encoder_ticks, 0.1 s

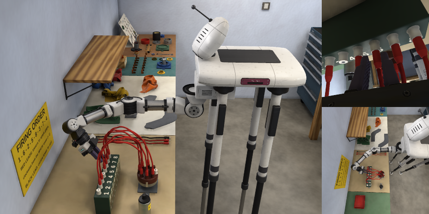R joints 2 91 -85 54 124 -111 -108, 707 314 159, -63 11 -77, -18 -98 1, 20. Torso joints 667. Base. Camera 344 1630 1202, 4 -87 -49, -100 -5 0
2065,3078,1085,2665,3464,788,820,20,667,0,0,2048

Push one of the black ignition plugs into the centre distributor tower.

2114,3102,1091,2704,3440,853,912,24,667,0,0,2048
